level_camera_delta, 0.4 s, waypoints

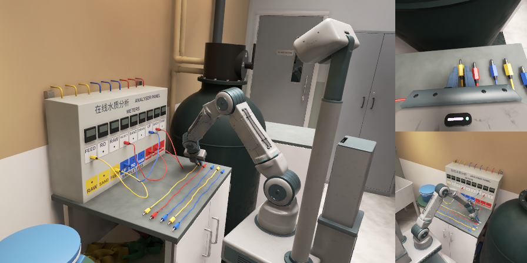R 47 589 1406, 26 77 59, 92 -1 -39, 14. Base. Camera 605, 2 28 96, 100 -7 0

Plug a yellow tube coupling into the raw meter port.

R480444484498487501486 B500500500
